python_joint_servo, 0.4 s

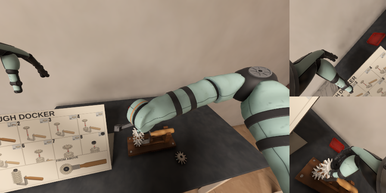R joints 114 47 -91 121 94 -96 137, 467 -34 157, -2 1 -100, 100 -7 -2, 31, tips 13 18 105, 20 61 105, 6 61 105. L joints 108 87 -55 108 128 -113 85, 489 275 397, 0 0 -100, -100 0 0, 81, tips 13 10 103, 18 -89 104, 3 -90 105. Torso joints 196. Base. Camera 184 -12 532, 81 -13 -58, -14 -99 3
right.servo_j([1.983, 0.815, -1.592, 2.114, 1.641, -1.668, 2.389])
right.gripper.move(0.031)
right.move_thumb(0.013, 0.018, 0.105)
right.move_index(0.020, 0.061, 0.105)
right.move_middle(0.006, 0.061, 0.105)
left.servo_j([1.886, 1.520, -0.955, 1.879, 2.241, -1.966, 1.480])
left.gripper.move(0.081)
left.move_thumb(0.013, 0.010, 0.103)
left.move_index(0.018, -0.089, 0.104)
left.move_middle(0.003, -0.090, 0.105)
torso.move(0.196)
base.move(0.000, 0.000, 0.000)

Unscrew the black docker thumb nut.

right.servo_j([2.181, 0.623, -1.766, 1.947, 2.013, -1.845, 2.945])
right.gripper.move(0.020)
right.move_thumb(0.013, 0.024, 0.105)
right.move_index(0.020, 0.056, 0.105)
right.move_middle(0.006, 0.056, 0.105)
left.servo_j([1.889, 1.517, -0.956, 1.880, 2.241, -1.968, 1.484])
